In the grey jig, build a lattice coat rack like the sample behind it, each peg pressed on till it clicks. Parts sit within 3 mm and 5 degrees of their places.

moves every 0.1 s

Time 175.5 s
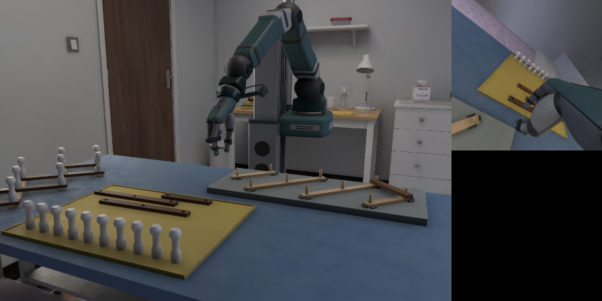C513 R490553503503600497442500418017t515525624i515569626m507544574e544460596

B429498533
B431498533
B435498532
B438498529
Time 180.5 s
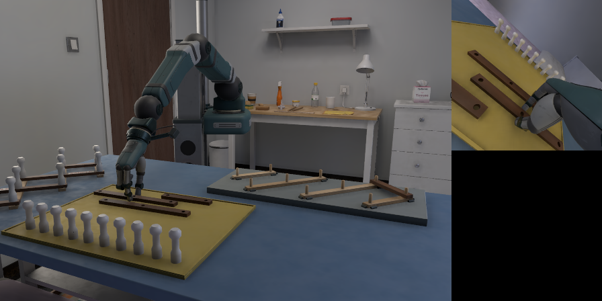C513 R435579489503600498459499409009t515529625i515562626m507544574e470485590

Rt500505498i501493497m500500497
Rt501507498i501493498
Rm500500497
R500499500m500500497
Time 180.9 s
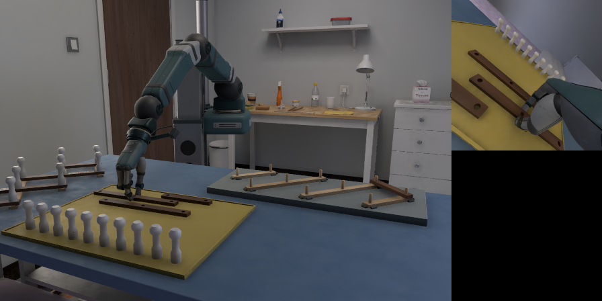C513 R435579489503600498459500409008t515530624i516560625m507544571e470485590

R500496500m500500497
R500493500
R500490500m500500497
R500488500
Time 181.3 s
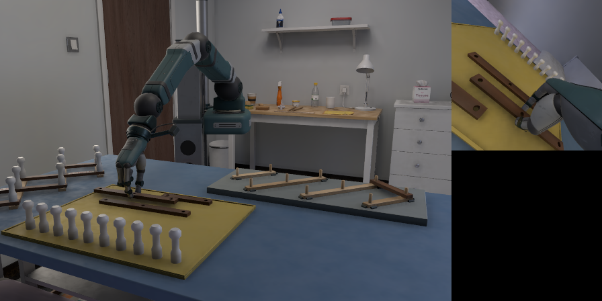C513 R435577489503600498459500409008t515530624i516560626m507544568e470483591

R500487500
R500484500
R500480501
R502473502
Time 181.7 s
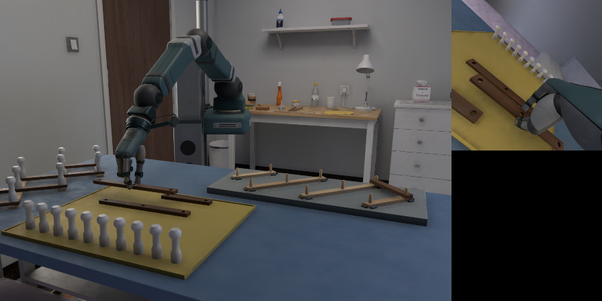C513 R435570489503600498459500409008t515530624i516560626m507544566e471480593

R505468505
R514465512500499500500
R522467519500499499500
R526476524500499499500
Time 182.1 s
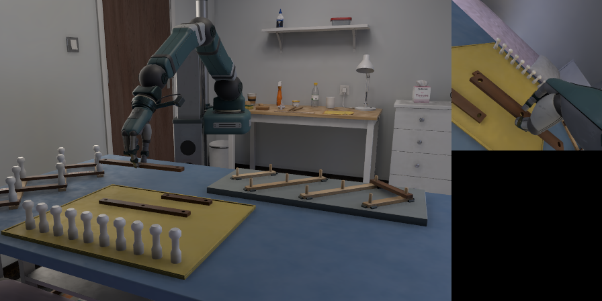C513 R440557494504600498460499408008t515530624i516560626m507544566e475469599

R527486525500498499500
R524494522
R519497518
R513499513501499499500
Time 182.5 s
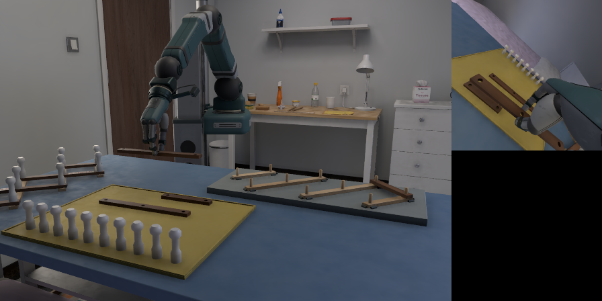C513 R450553504505600497462499408008t515530624i516560626m507544566e480459607

R509500508
hold
R501500501
hold
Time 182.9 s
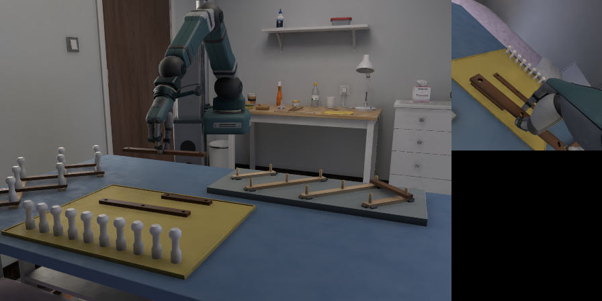C513 R452553506505600498463500407008t515530624i516560626m507544566e481458608

hold
B501500499
B505500498
B511500495
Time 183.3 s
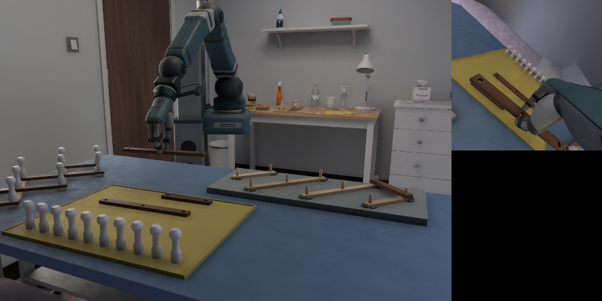C513 R452553506505600498462500408008t515530624i516560626m507544566e481458608

B517500493
B522500491
B527500489
B533500486
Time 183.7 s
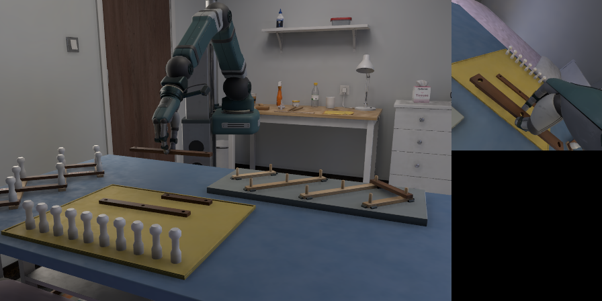C513 R457553506505600498459500409008t515530624i516560626m507544566e488458608

B538500484
B543499481
B548499478
B552499477
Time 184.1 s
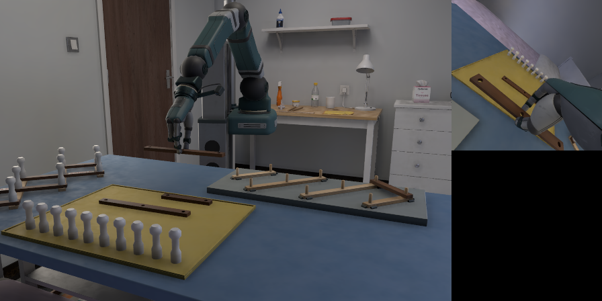C513 R467553507505600498454500411008t515530624i516560626m507544566e503458607

B556499476
B560499473
B564498470
B566498469
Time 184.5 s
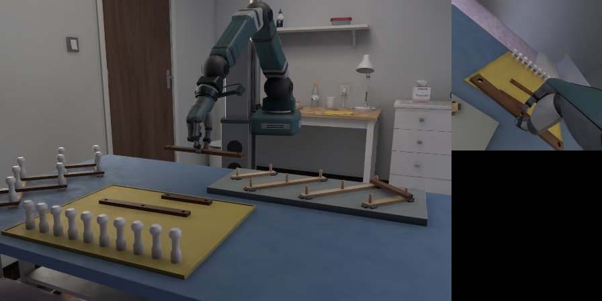C513 R480553507505600497446500416008t515530624i516560626m507544566e523458604

B569498469
B571498469
R500500500 B574498466
B575498465
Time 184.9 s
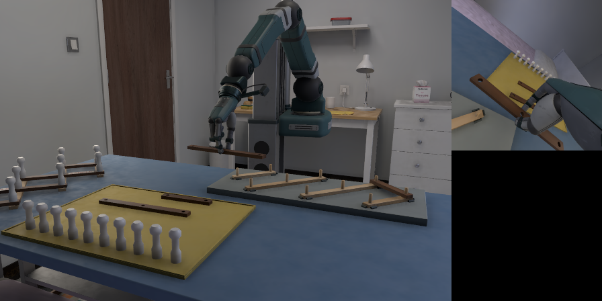C513 R495553506505600497439500421008t515530624i516560626m507544566e547458598

B576497465
B577497465
B577497466
B576498467
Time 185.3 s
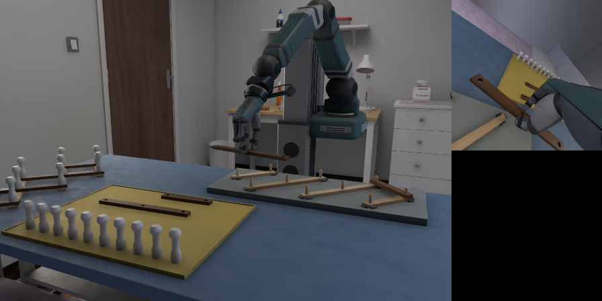C513 R511553503504600496431500428008t515530624i516560626m507544566e572458589

B576497466
B575497466
B573497467
B571498470
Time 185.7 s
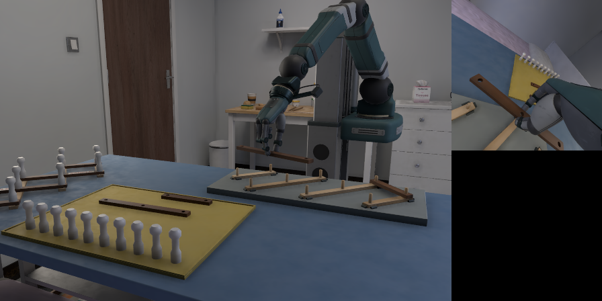C513 R526553498504600496424500435008t515530624i516560626m507544566e596458578

B569498470
Rt502506499 B566498470
B562498471
B559498474
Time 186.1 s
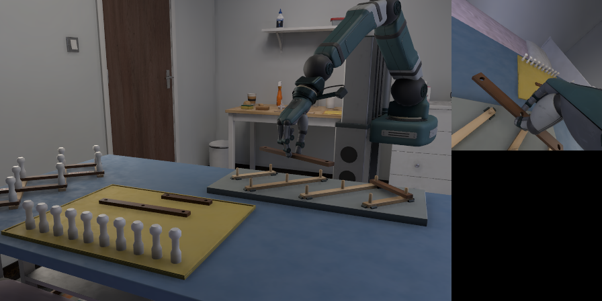C513 R539553493503600496418500442008t517530624i516560626m507544566e616458566

B556498476
B552499478
B547499480
B542499481
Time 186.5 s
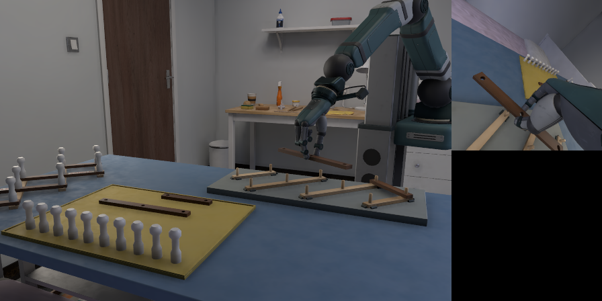C513 R549553488503600495415500448008t517530624i516560626m507544566e631458555

B537499483
R501500500 B532499487
B527499489
B521499492
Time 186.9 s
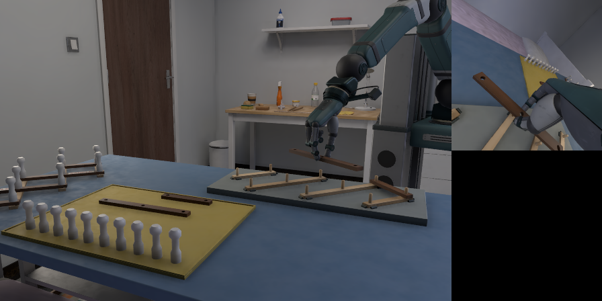C513 R555553485503600495413500451008t517530624i516560626m507544566e640458548

B516500495
B510500497
Rt499506499 B505500497
B509500489
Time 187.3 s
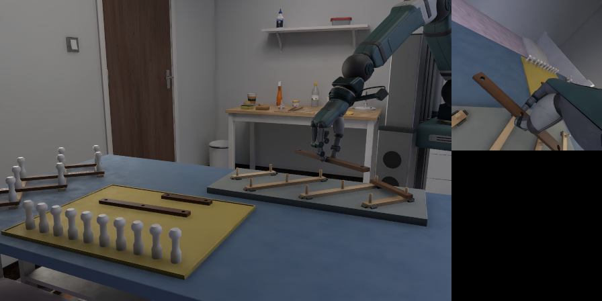C513 R557553484503600495412500452008t516529625i516560626m507544566e644458545

B522499472
R501499499 B538498456
R501499499 B548498448
B552498446
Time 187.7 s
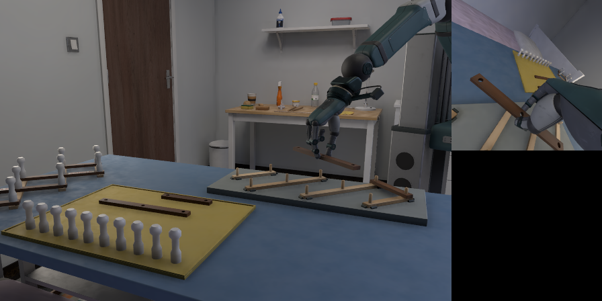C513 R555553490502600495407500464008t516529625i516560626m507544566e649458540

B548498449
B536499460
B519499478
R499500501
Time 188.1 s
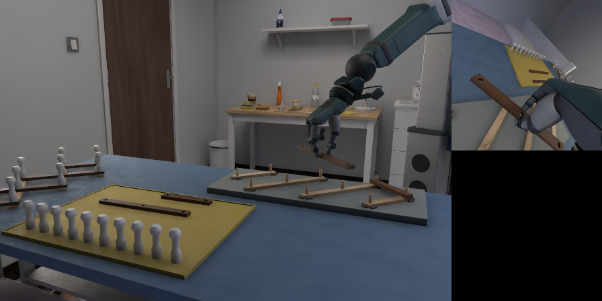C513 R556553493502600495404500473008t516529625i516560626m507544566e655458533

R500500500
hold
hold
hold
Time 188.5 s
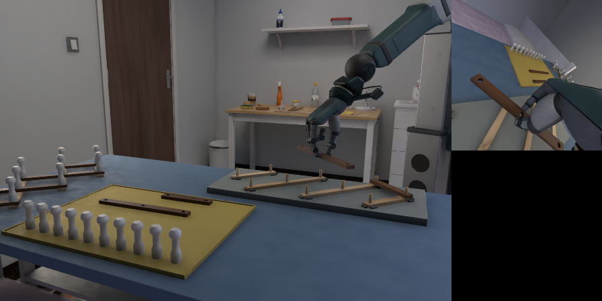C513 R556553493502600495404500473008t516529625i516560626m507544566e655458533

hold
hold
hold
R508500500
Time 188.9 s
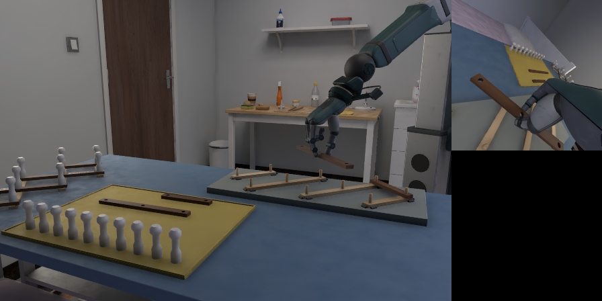C513 R556553493502600495404500473008t516529625i516560626m507544566e655458533

R516501500
R523504500500499500500
R526508501
R525515501500499499500
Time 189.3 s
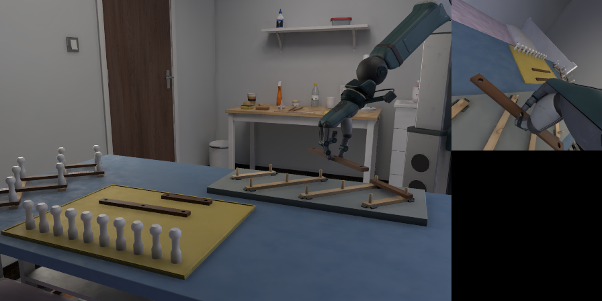C513 R566555494502600494404500472008t516529625i516560626m507544566e659454534

R521521500
R513523499
R506521499
R502515500500500500500
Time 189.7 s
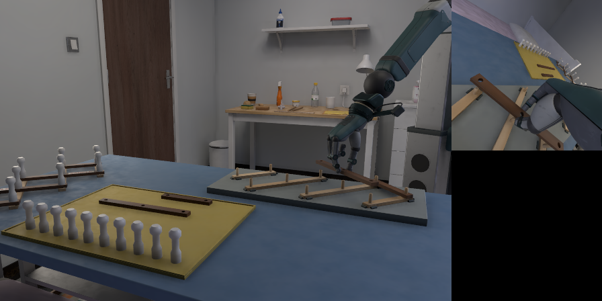C513 R571564494503600494404501472008t516529625i516560626m507544566e659454533

R501509500
R500504500
R500501500
hold
hold
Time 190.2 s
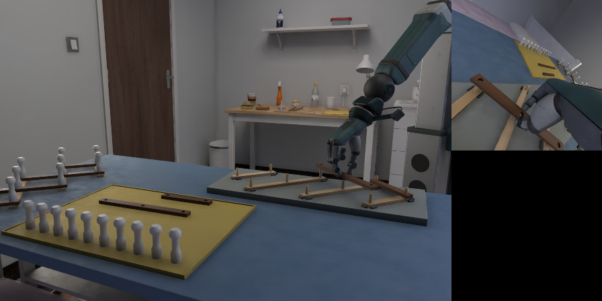C513 R571566494503600494404501472008t516529625i516560626m507544566e658455533

R500502500501499499500
R499505499502499498500
R499505499
R500504499
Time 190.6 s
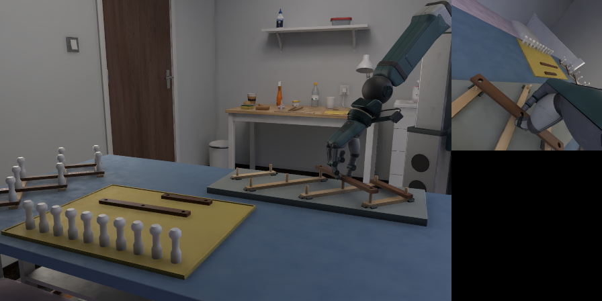C513 R570568493505600496404503471008t516529625i516560626m507544566e657456532

R501502500500500500500
R501502500
R500502501
R500502501
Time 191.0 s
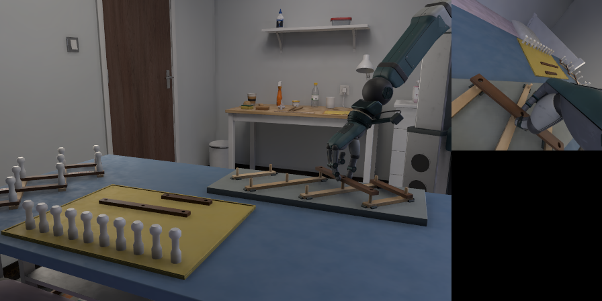C513 R571569494505600496404503471008t516529625i516560626m507544566e656457532

R500502501t501507498
R499503500
hold
R500501499
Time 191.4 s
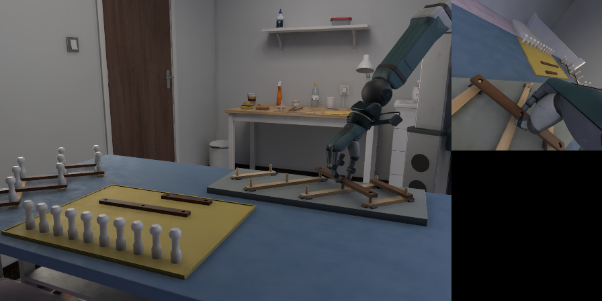C513 R570570494505600496404503471008t516530624i516561626m507544566e655457532

hold
hold
hold
R500502500
R500504500
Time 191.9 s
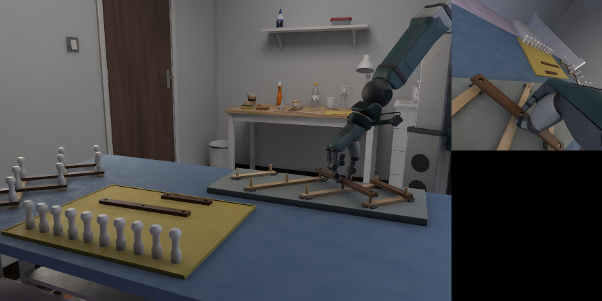C513 R571570493505600496404503471008t516530624i516561626m507544566e655457532

R501505500
R501505500
R501505500
R500505501
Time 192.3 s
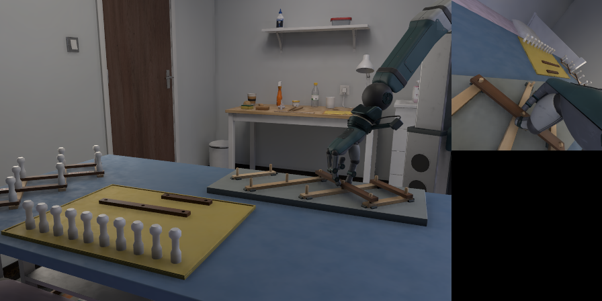C513 R571572493505600496404503471008t516530624i516561626m507544566e654458531

R500505501
R499505501t501505499i501496499
Rt500502500i500499500
Rt500499500i500501500
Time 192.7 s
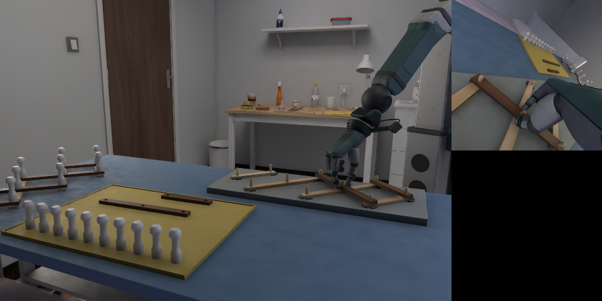C513 R571574494505600496404503471008t516529625i516561626m507544566e654459531

Rt500497500i499504500
R500501500t500495500i499506500
Rt499494500i499510500m500499503
Rt499498500i499510500m500499505
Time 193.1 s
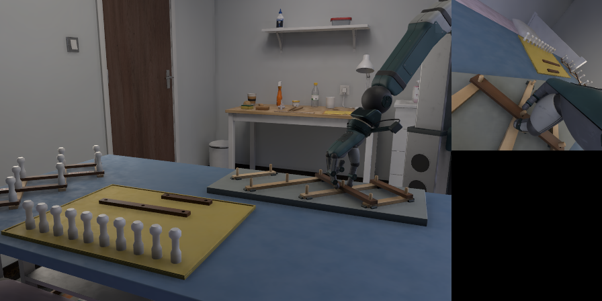C513 R571574494505600496404503471015t516524625i515565625m507544567e654459531

Ri500509500m499500505
R500499500i500506500m499500505
R500491500m500500502
R499480500i500501500m500500502
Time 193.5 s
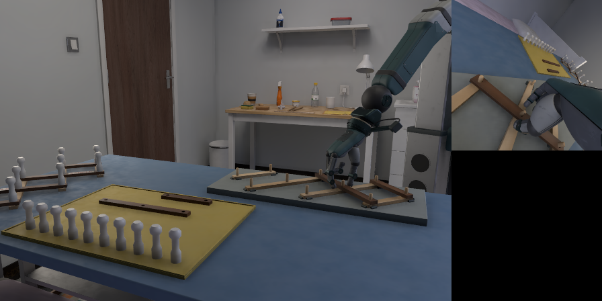C513 R571573494505600496404503471019t515524625i515573625m506543573e654459531

R497469499i500497500
R493464498i500496500
R482465494501498501500
R470470491502497502500i500498500
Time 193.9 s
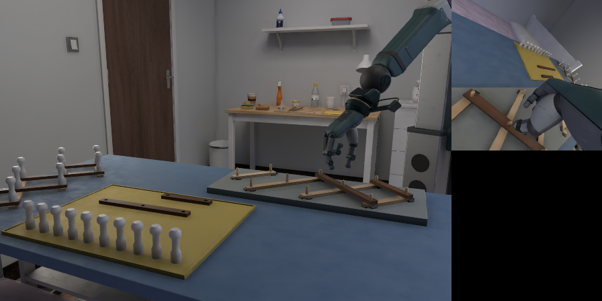C513 R567559493504600496405503470018t515524625i515570625m506543574e658455533

R463479489502497502500
R462488488502497503500
R467495490
R474498492501498502500
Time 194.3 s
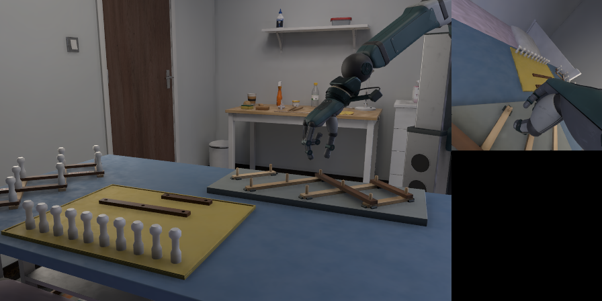C513 R552553488501600499406501466018t515524625i515570625m506543574e651461531

R482499495
R489500497500499502500
R495500499
hold
